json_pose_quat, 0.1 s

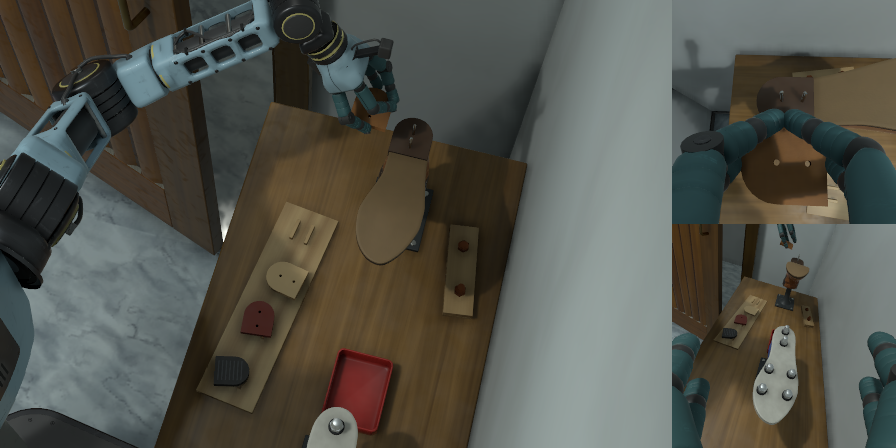R 493 -77 411, -14 92 -36, 93 25 26, 112, tips 19 -66 131, 19 66 131, -19 66 131, -19 -66 131. L 360 673 296, 58 10 -81, 16 -99 0, 0, tips 19 7 130, 19 -7 131, -19 -39 131, -19 39 131. Base. Camera 602 -181 1706, -14 41 -90, 92 39 3
{"right": {"position": [0.493, -0.077, 0.411], "rotation": [0.374, -0.443, -0.695, -0.425], "gripper": 0.112, "thumb": [0.019, -0.066, 0.131], "index": [0.019, 0.066, 0.131], "middle": [-0.019, 0.066, 0.131], "ring": [-0.019, -0.066, 0.131]}, "left": {"position": [0.360, 0.673, 0.296], "rotation": [0.025, -0.948, -0.078, -0.309], "gripper": 0.000, "thumb": [0.019, 0.007, 0.130], "index": [0.019, -0.007, 0.131], "middle": [-0.019, -0.039, 0.131], "ring": [-0.019, 0.039, 0.131]}, "base": [0.000, 0.000, 0.000]}

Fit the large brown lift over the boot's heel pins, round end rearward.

{"left": {"position": [0.371, 0.674, 0.295], "rotation": [0.026, -0.947, -0.078, -0.312], "thumb": [0.019, 0.004, 0.130], "index": [0.019, -0.004, 0.129], "middle": [-0.019, -0.032, 0.130], "ring": [-0.019, 0.033, 0.130]}}
